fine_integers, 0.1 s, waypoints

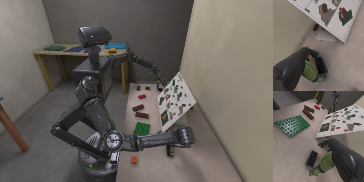R 514 -335 58, -1 -1 -100, 2 100 -1, 94, tips 15 -8 124, 24 101 126, 6 101 126, -10 40 66, -21 39 60. L 529 322 21, 1 0 -100, -83 56 -1, 74, tips 15 -5 125, 23 -102 126, 6 -88 125, -10 -40 66, -21 -39 59. Base. Camera 346 -809 680, -5 85 -52, 100 7 2
51377,-33451,5775,-364,-31337,115,9437,1509,-806,12394,2391,10137,12565,599,10125,12551,-1021,4043,6611,-2143,3934,5970,52903,32186,2138,-14756,27584,-34,7438,1520,-525,12452,2345,-10158,12569,635,-8768,12545,-1012,-3977,6631,-2140,-3910,5930,0,0,0

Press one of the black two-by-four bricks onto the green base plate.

51395,-33530,5748,-440,-31344,120,9482,1514,-808,12393,2390,10142,12563,602,10107,12552,-1041,4057,6570,-2119,3932,5971,52907,32148,2176,-14635,27641,-32,6711,1522,-1030,12452,2350,-10341,12540,644,-8109,12546,-1020,-3999,6621,-2113,-3908,5946,-12,5,2
